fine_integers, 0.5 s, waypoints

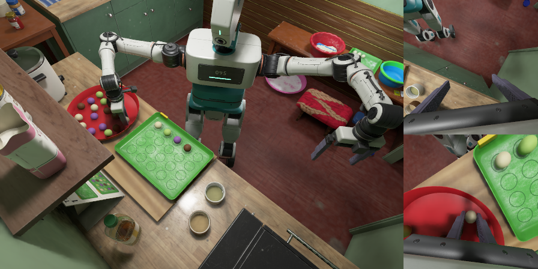R 297 -446 53, 0 0 -100, 95 30 0, 33. L 498 441 271, 0 0 -100, 0 100 0, 128. Base. Camera 918 -14 989, -53 -4 -85, -12 99 4
29720,-44644,5345,-18549,-25353,12,3339,49839,44144,27063,-1,31412,-6,12800,0,0,0

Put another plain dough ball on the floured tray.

32038,-38729,11121,-18540,-25310,-1,3237,49864,44120,27077,0,31413,0,12800,8,0,0
